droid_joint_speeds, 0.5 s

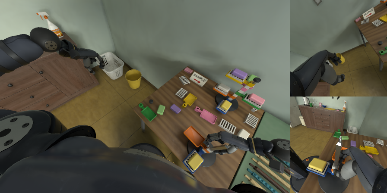R joints 35 93 -76 120 131 -41 -55, 263 -287 920, -40 28 -87, 58 82 0, 27, tips 14 26 124, 24 69 125, 6 69 125, -10 43 56, -22 42 51. L joints 76 98 -72 123 87 -56 12, 429 400 1100, 0 0 -100, -97 26 0, 39, tips 15 -20 124, 24 -74 126, 6 -73 125, -10 -40 66, -21 -39 59. Torso joints 770. Base. Head 18 57. Camera 116 21 1467, 51 17 -84, 31 -95 0

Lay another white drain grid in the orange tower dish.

[0.21, -0.33, 0.30, -0.12, -0.45, -0.24, 0.60, 0.32, 0.002, -0.034, 0.000, 0.000, 0.033, 0.000, 0.000, 0.032, 0.000, 0.000, -0.001, 0.008, 0.001, -0.003, 0.012, 0.00, -0.01, 0.00, 0.00, 0.00, 0.00, 0.00, 0.60, 0.000, 0.000, 0.000, 0.000, 0.000, 0.000, 0.000, 0.000, 0.000, 0.000, 0.000, 0.000, 0.000, 0.000, 0.000, 0.000, 0.000, 0.000, 0.000, 0.00, 0.00]
